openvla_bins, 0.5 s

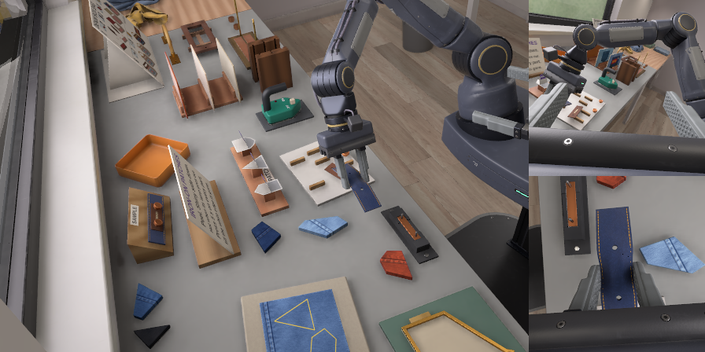R 198 8 1053, 26 92 29, -93 32 -17, 36. L 407 -142 843, -68 -36 64, 65 -70 29, 110. Camera 826, -13 -74 -66

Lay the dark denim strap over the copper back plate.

162 169 111 128 132 131 83 128 128 128 128 128 128 255
